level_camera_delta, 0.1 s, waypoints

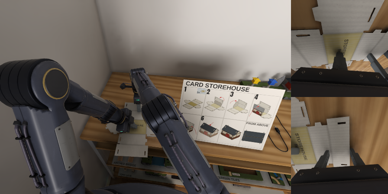R -36 627 530, 0 100 -3, 4 3 100, 61. L -58 636 391, 47 86 19, 6 -24 97, 0. Base. Camera 653, 0 72 69, 100 0 0

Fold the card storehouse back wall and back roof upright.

R499470489499501500499 L500503501501501500500 B500500500
